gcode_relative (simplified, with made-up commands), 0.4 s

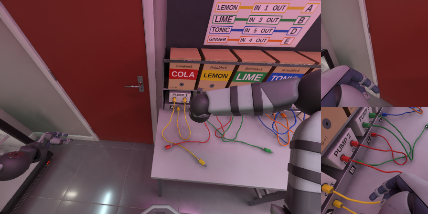R 551 -154 204, 76 37 -53, 0 -82 -57, 17, tips 13 19 105, 13 60 105, 5 37 62, -8 34 55. L 401 409 189, 53 -37 -76, -57 -82 0, 16, tips 13 -19 104, 13 -60 105, 6 -36 63, -8 -34 55. Base. Head 0 45. Camera 134 1 648, 71 0 -71, 0 -100 0

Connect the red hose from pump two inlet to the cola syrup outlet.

T1 G91 G1 X-14.0 Y7.8 Z-13.4 A-2.3 B0.3 C12.2 S16.2
T2 G91 G1 X0.8 Y0.8 Z-0.6
